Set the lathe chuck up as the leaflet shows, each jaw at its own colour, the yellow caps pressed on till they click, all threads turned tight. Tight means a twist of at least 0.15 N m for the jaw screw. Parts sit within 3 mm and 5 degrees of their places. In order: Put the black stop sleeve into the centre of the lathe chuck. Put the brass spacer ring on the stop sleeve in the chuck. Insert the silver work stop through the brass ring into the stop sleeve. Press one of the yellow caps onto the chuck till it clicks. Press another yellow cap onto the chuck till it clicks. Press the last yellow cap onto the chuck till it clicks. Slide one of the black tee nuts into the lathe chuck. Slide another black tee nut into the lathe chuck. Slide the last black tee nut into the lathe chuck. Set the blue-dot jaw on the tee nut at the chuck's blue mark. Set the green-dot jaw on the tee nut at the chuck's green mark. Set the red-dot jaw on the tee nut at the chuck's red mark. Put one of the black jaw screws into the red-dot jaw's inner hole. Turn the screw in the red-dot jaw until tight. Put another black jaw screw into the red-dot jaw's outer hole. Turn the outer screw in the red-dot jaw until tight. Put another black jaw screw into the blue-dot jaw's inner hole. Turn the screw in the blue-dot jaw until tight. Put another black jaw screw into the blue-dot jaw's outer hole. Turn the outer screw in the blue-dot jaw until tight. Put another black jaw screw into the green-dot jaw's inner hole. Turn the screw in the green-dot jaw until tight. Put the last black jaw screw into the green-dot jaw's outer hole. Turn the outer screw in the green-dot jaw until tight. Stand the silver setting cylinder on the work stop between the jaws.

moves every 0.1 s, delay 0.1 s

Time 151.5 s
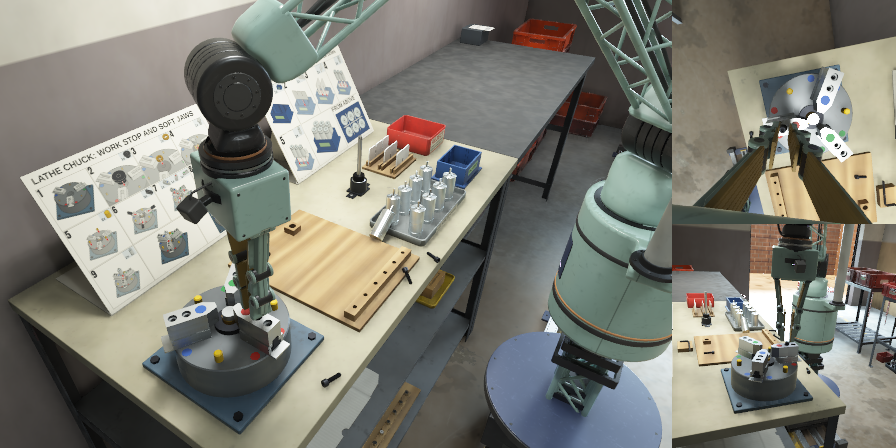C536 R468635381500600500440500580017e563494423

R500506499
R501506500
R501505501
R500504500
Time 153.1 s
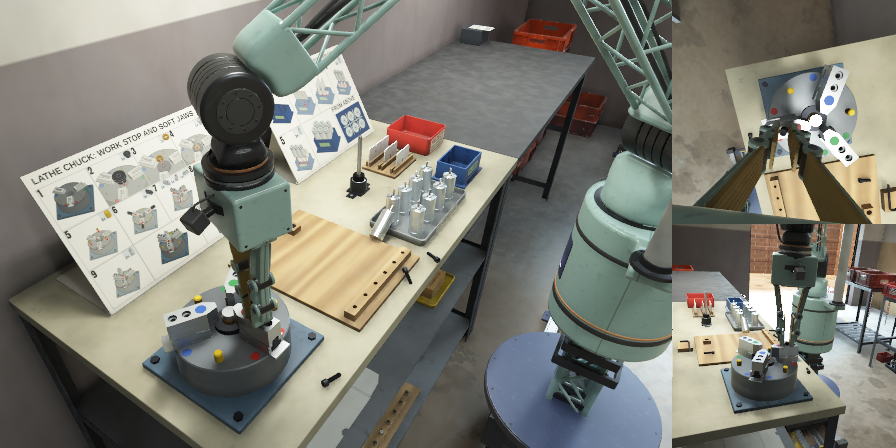C536 R468639381500600500440500580017e562496422

R500499500
hold
hold
R500500500500502500500
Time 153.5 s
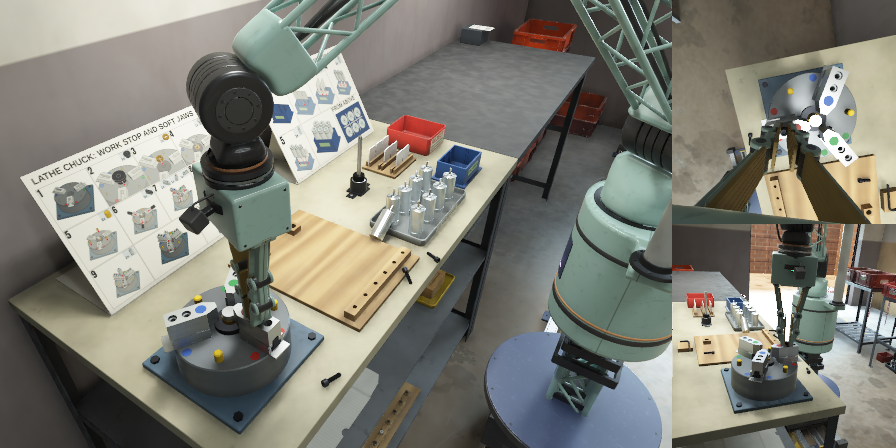C536 R468638381500600500440500580012e562496422

R500500500500517500500
R500500500500533500500
R500500500500541500500
R500500500500542500500
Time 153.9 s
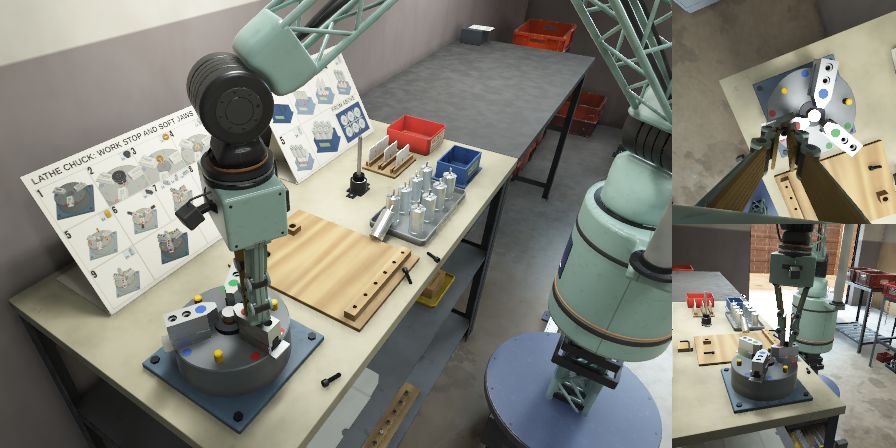C536 R468638381500600500468500595012e562496422

R500500500500542500500
R500500500500543500500
R500500500500542500500
R500500500500542500500
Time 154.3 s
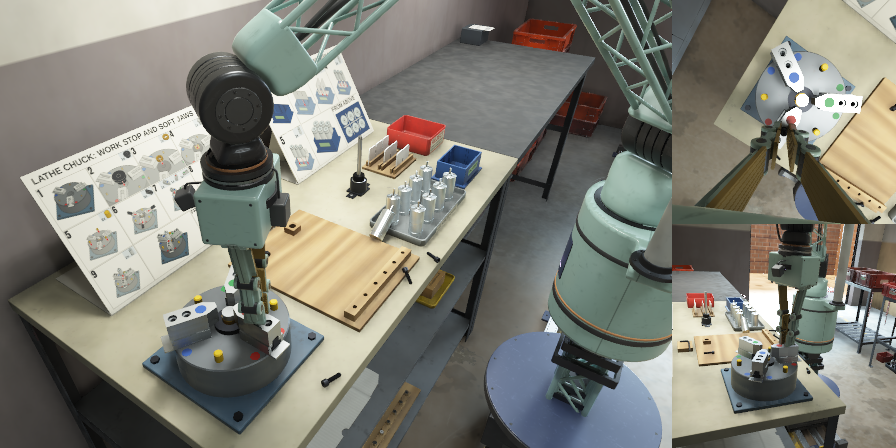C536 R468638381500600500529500596012e562496422

R500500500500542500500
R500500500500543500500
R500500500500543500500
R500500500500542500500
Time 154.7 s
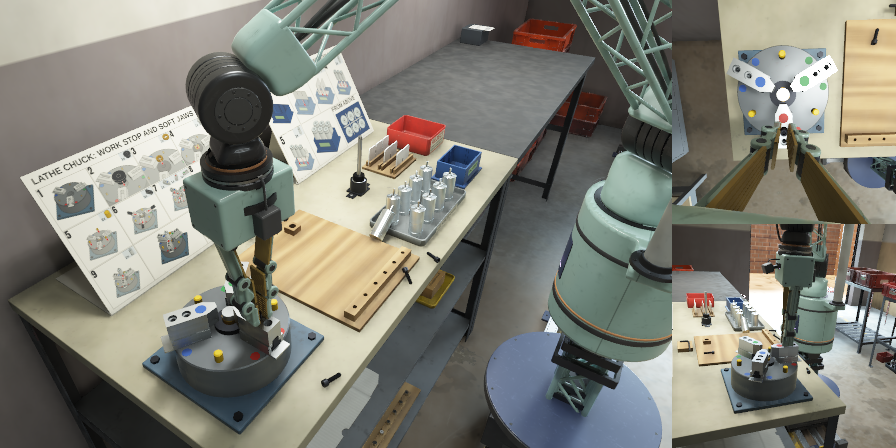C536 R468639381500600500580500561012e562496422

R500499500500542500500
R500500500500543500500
R500500500500542500500
R500500500500542500500
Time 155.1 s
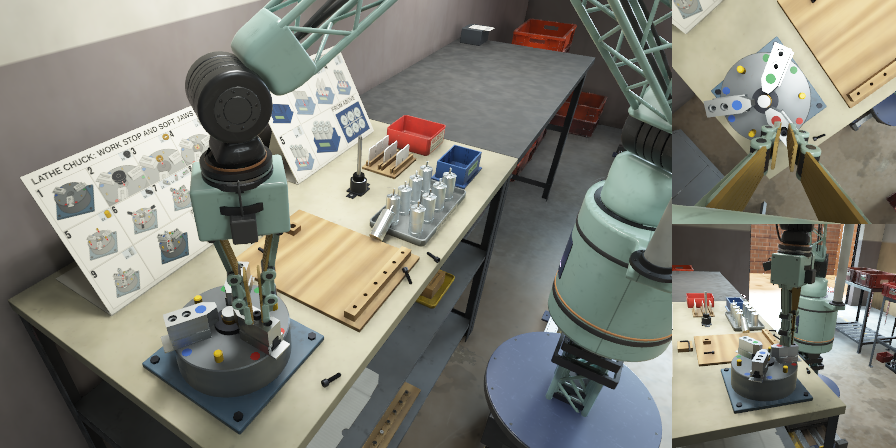C536 R468638381500600500599500511012e562496422

R500500500500537500500
R500500500500522500500
hold
hold
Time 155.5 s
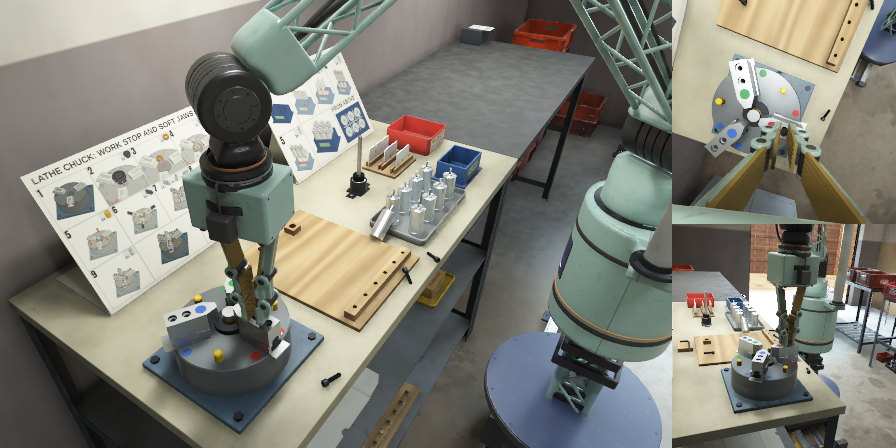C536 R468639381500600500592500461012e562496423

R500500500500500500510
R500500500500500500506
hold
hold
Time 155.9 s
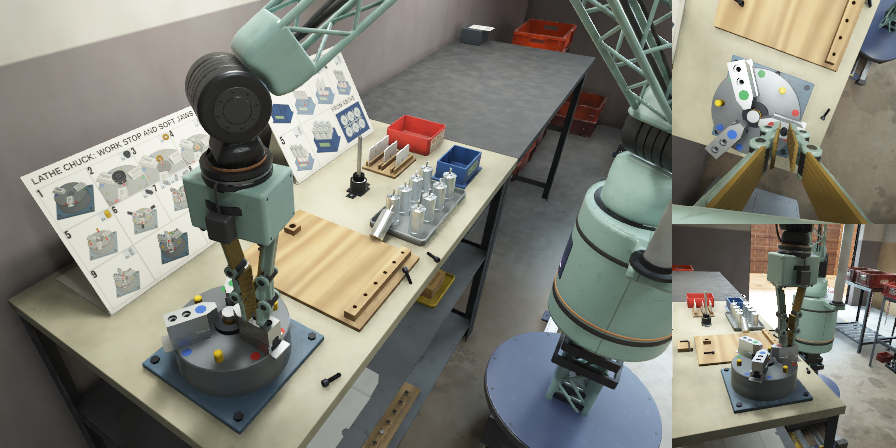C536 R468638381500600500592500461021e562496423

hold
R500500500500488500500
R500500500500471500500
R500500500500461500500
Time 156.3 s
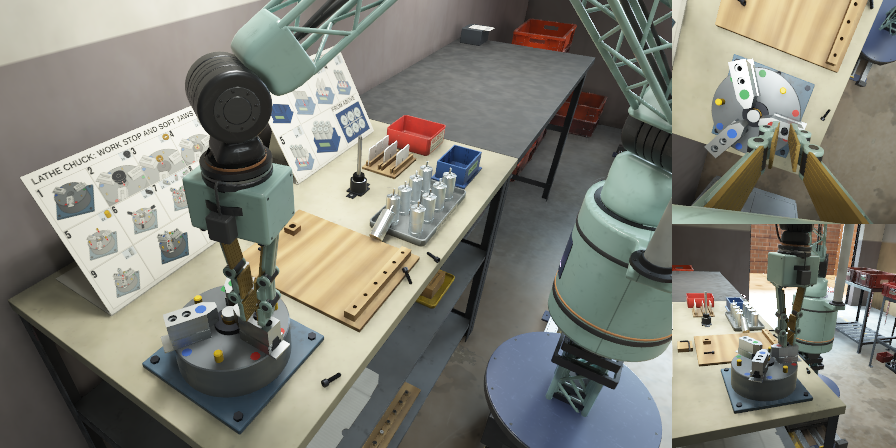C536 R468638381500600500596500472018e562496423

R500500500500458500500
R500500500500458500500
R500500500500458500500
R500500500500458500500
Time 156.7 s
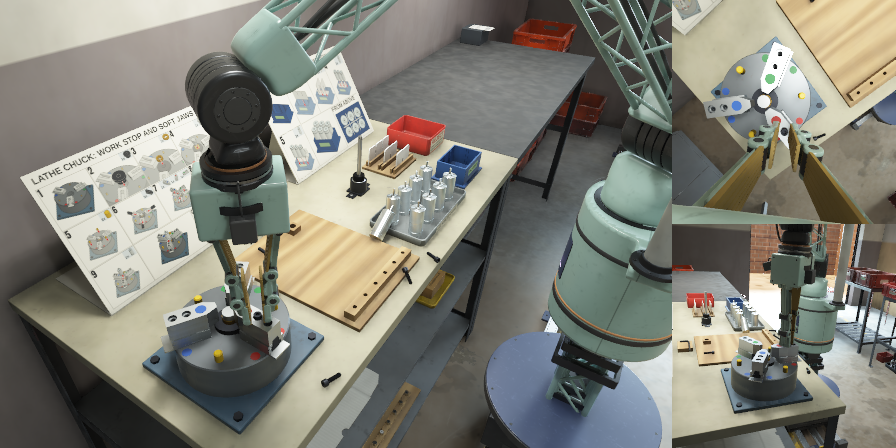C536 R468638381500600500595500533018e562496422

R500500500500458500500
R500500500500458500500
R500500500500459500500
R500500500500459500500
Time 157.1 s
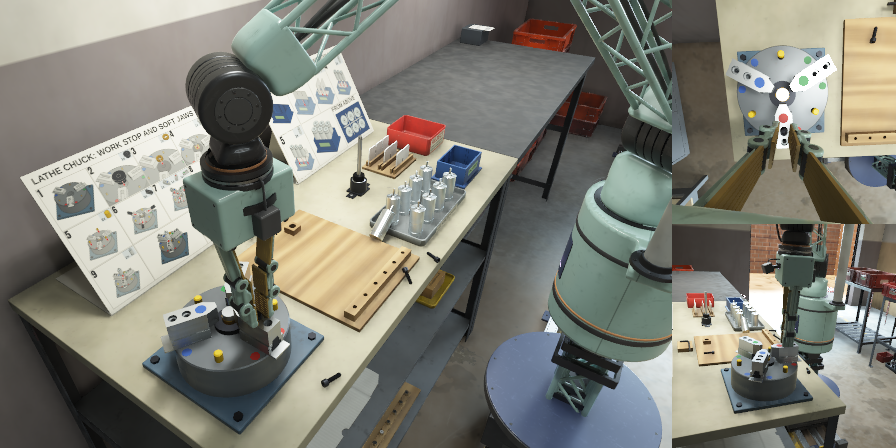C536 R468638381500600500558500581018e562496422

R500500500500459500500
R500500500500458500500
R500500500500458500500
R500499500500458500500
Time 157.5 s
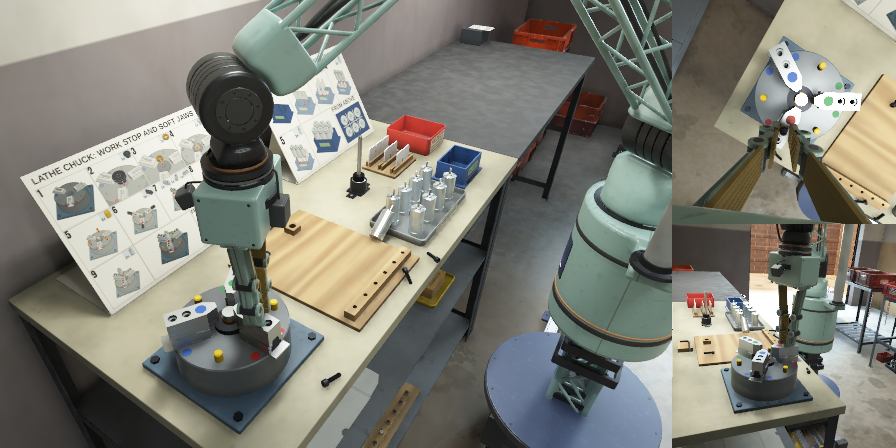C536 R468639381500600500501500600018e562496422

R500499500500459500500
R500500500500459500500
R500501500500458500500
R500500500500458500500
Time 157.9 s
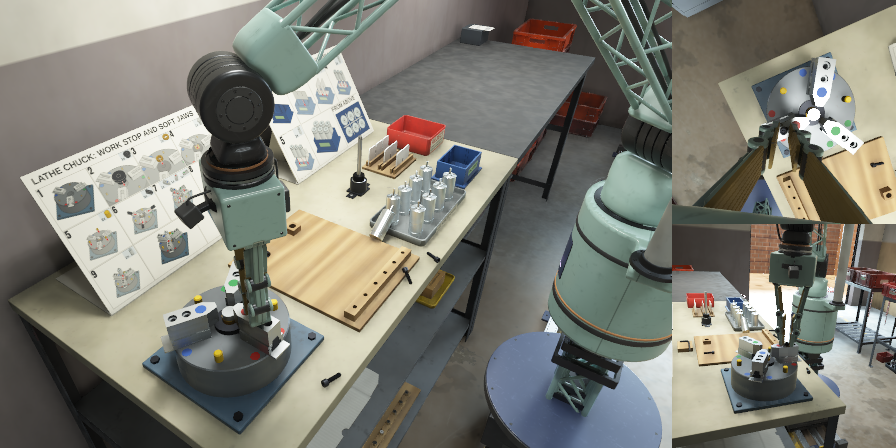C536 R468638381500600500450500587018e562496422

R500500500500458500500
R500500500500459500500
R500500500500459500500
R500500500500458500500
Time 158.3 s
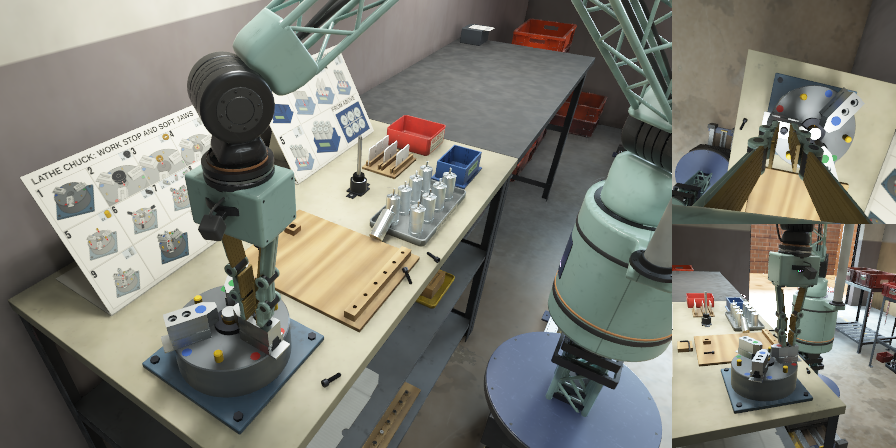C536 R468639381500600500407500536018e562496423

R500500500500458500500
R500500500500458500500
R500500500500459500500
R500500500500459500500
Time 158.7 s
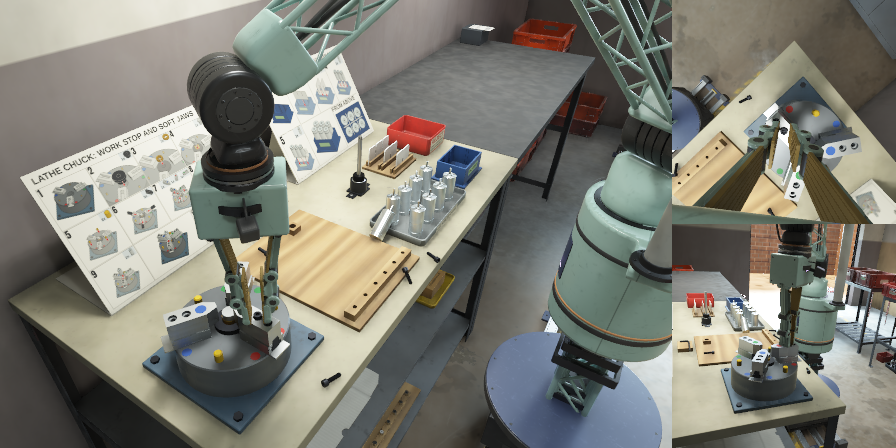C536 R468638381500600500403500475018e562496423

R500500500500458500500
R500500500500458500500
R500500500500458500500
R500500500500459500500
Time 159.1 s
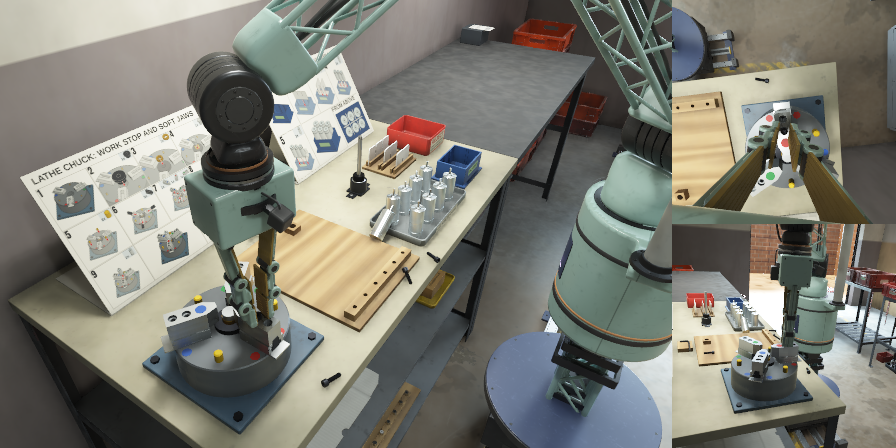C536 R468638381500600500435500424018e562496423

R500500500500468500500
R500500500500484500500
R500500500
hold
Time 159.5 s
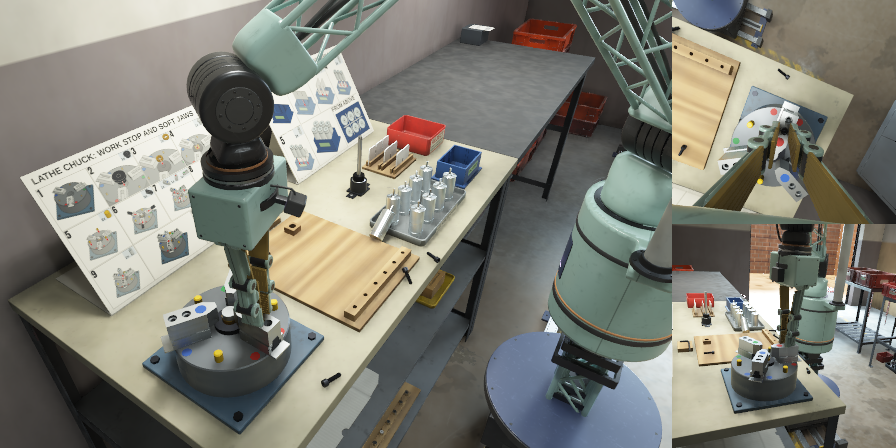C536 R468639381500600500468500405018e562496422

R500500500500501500482
hold
R500500500500500500500
hold
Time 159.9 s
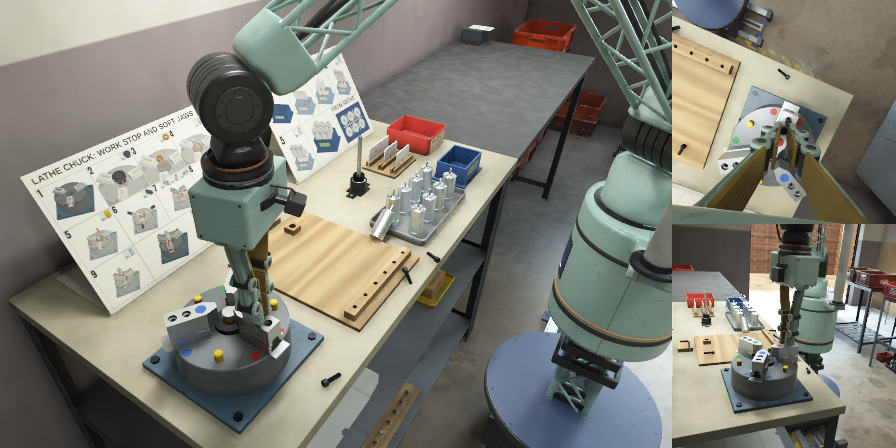C536 R468638381500600500467500406011e562496422

R500500500500503500500
R500500500500517500500
R500500500500532500500
R500500500500540500500
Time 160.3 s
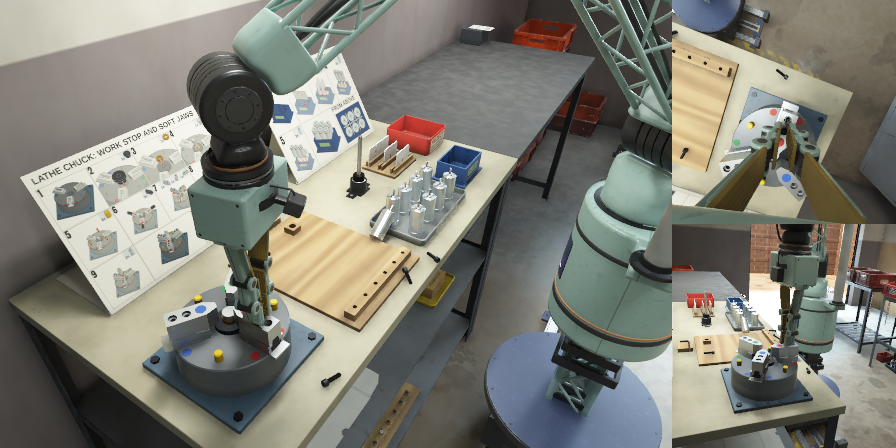C536 R468638381500600500452500412010e562496423

R500500500500542500500
R500500500500542500500
R500500500500542500500
R500500500500542500500
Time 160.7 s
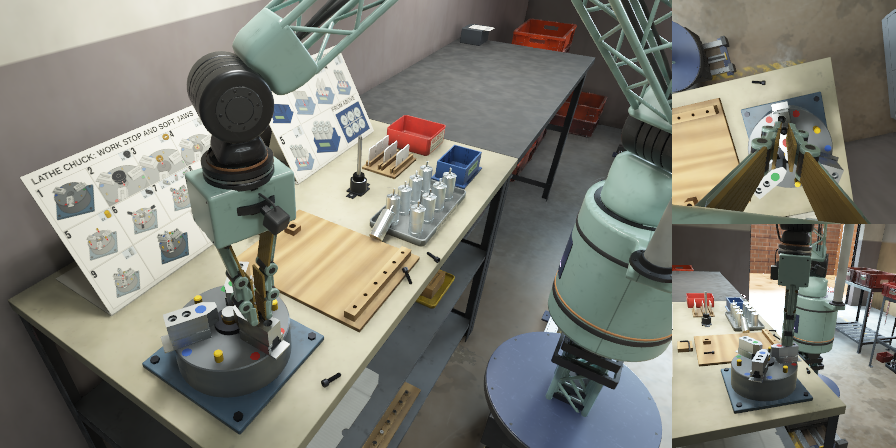C536 R468638381500600500411500455010e562496423

R500500500500542500500
R499500500500542500500
R500500500500542500500
R500500500500541500500
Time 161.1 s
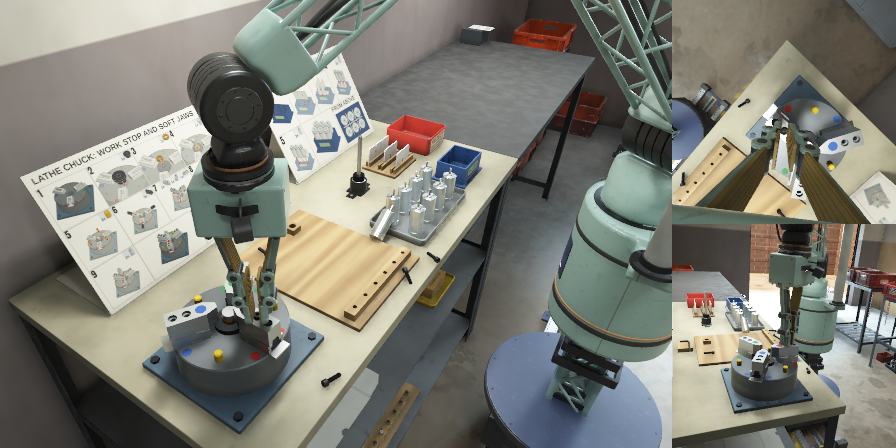C536 R468638381500600500401500515010e562496423

R500500500500541500500
R500500500500542500500
R500500500500542500500
R500499500500542500500
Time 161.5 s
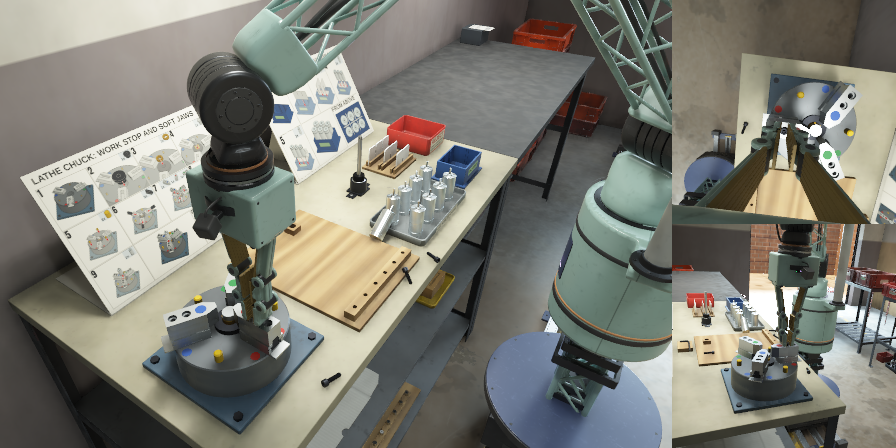C536 R468639381500600500428500569010e562496423

R500499500500542500500
R500500500500541500500
R500500500500541500500
R500500500500542500500
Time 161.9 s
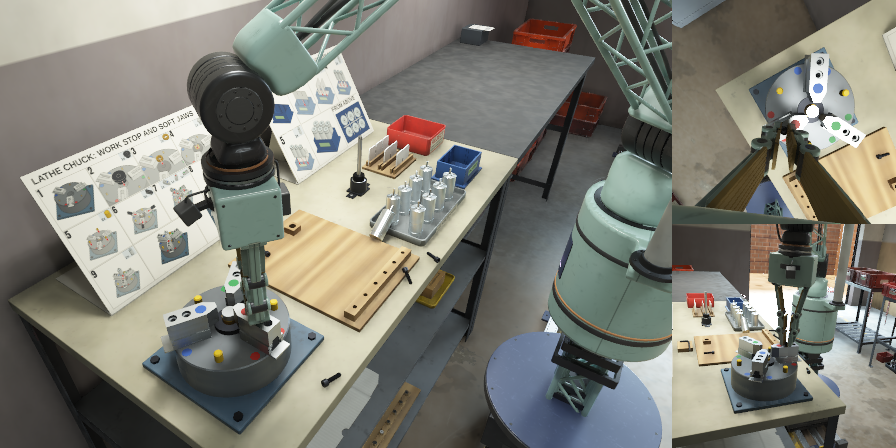C536 R468639381500600500481500598010e562496422

R500499500500542500500
R500499500500542500500
R500499500500541500500
R500500500500541500500
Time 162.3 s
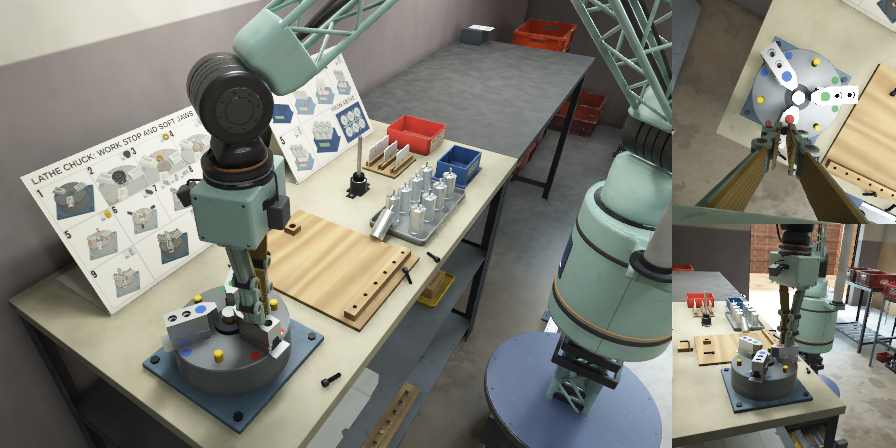C536 R468638381500600500541500591010e562496422

R500500500500542500500
R500500500500542500500
R500499500500542500500
R500499500500542500500
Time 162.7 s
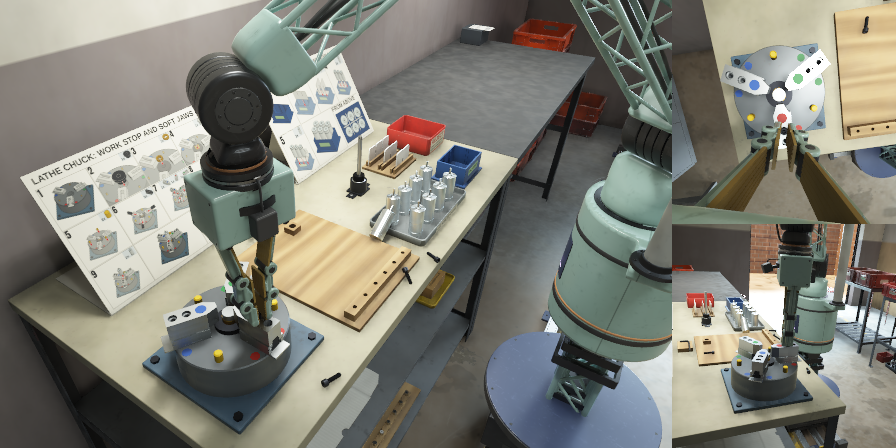C536 R468639381500600500582500558010e562496422

R500500500500541500500
R500500500500541500500
R500499500500542500500
R500499500500541500500
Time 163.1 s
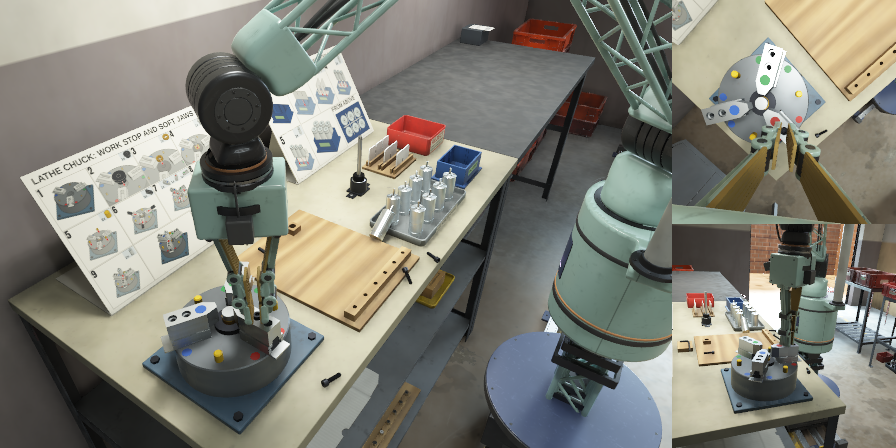C536 R468639381500600500600500493010e562496422

R500499500500528500500
R500499500500512500500
hold
hold
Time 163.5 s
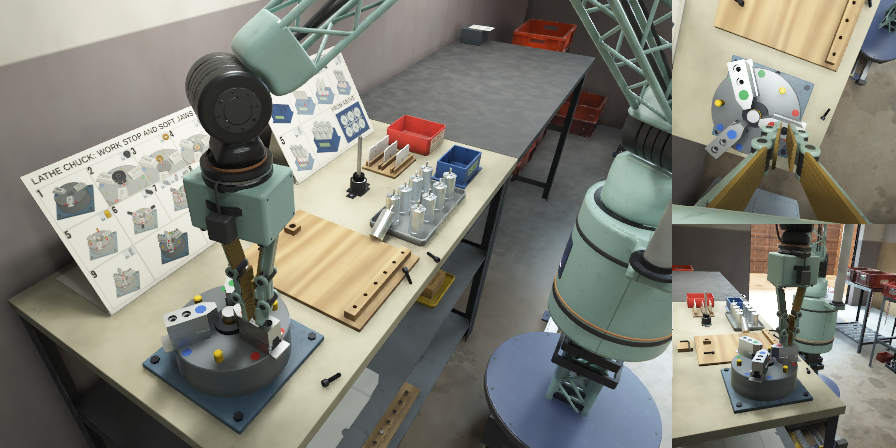C536 R468639381500600500592500460010e562496423

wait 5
R500498500500500500510
R500498500500500500507
hold
hold
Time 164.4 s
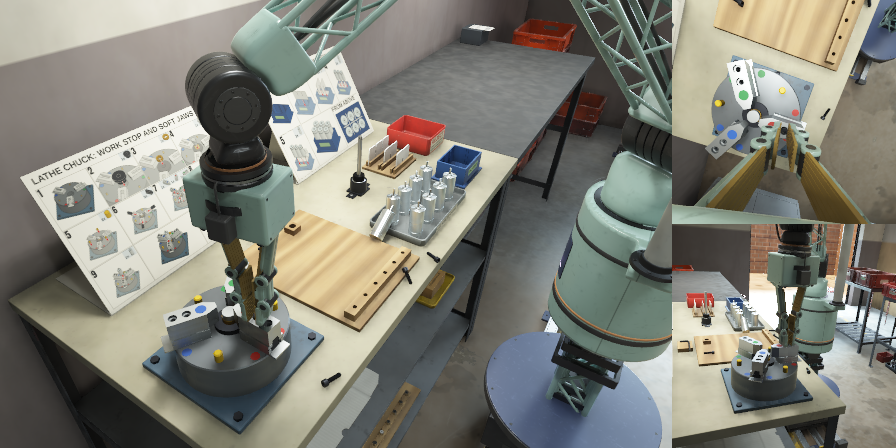C536 R468638381500600500592500461018e562496423

R500501500500493500500
R501501500500478500500
R501500500500464500500
R500500500500459500500
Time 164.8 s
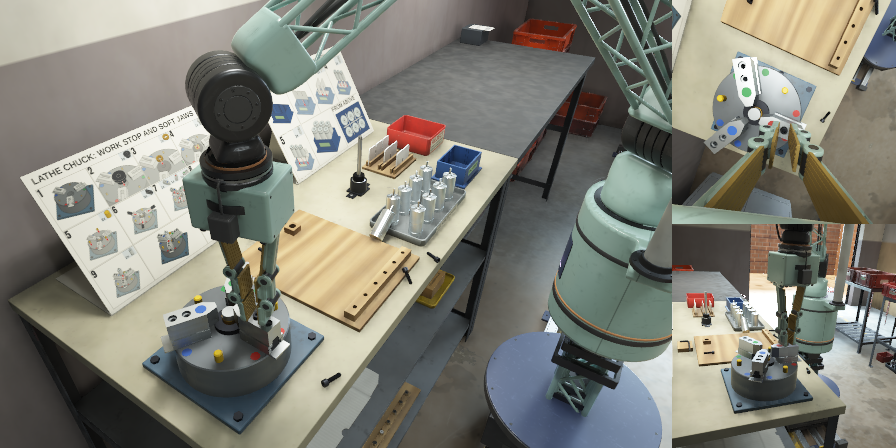C536 R468638381500600500598500480018e562496422

R499500500500458500500
R500501500500458500500
R500500500500458500500
R500499500500459500500
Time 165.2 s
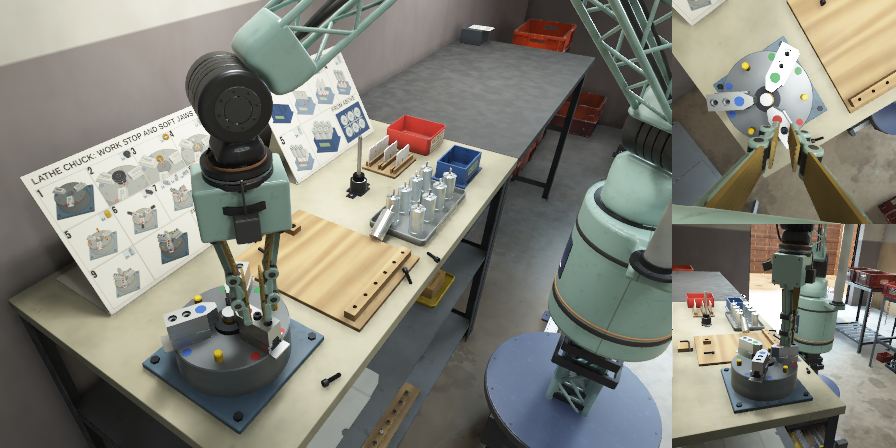C536 R468638381500600500591500541018e562496422

R500500500500459500500
R500500500500458500500
R500500500500458500500
R500500500500459500500
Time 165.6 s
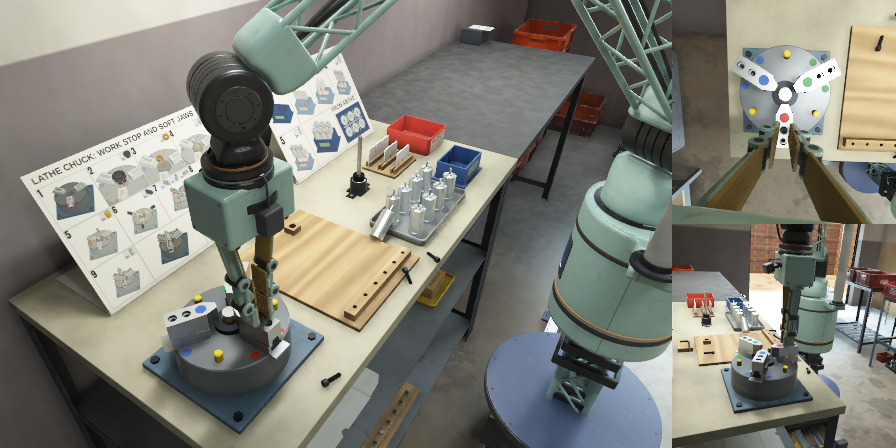C536 R468638381500600500551500586018e562496422

R500500500500458500500
R500500500500458500500
R500500500500458500500
R500500500500459500500
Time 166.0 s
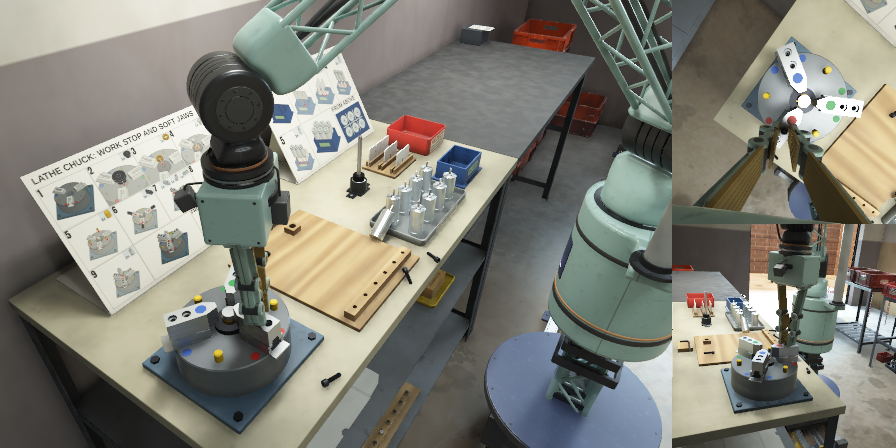C536 R468638381500600500492500600018e562495422

R500500500500459500500
R500500500500458500500
R500500500500458500500
R500500500500458500500
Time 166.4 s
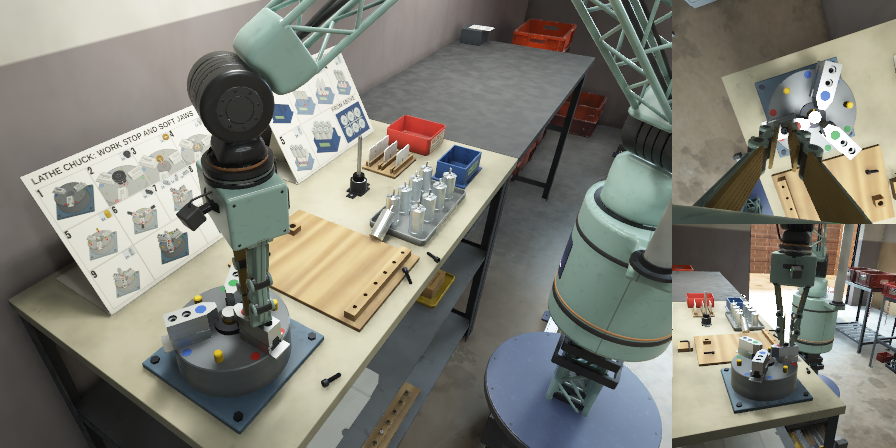C536 R468638381500600500437500577018e562495423

R500500500500458500500
R500500500500458500500
R500500500500459500500
R500500500500459500500
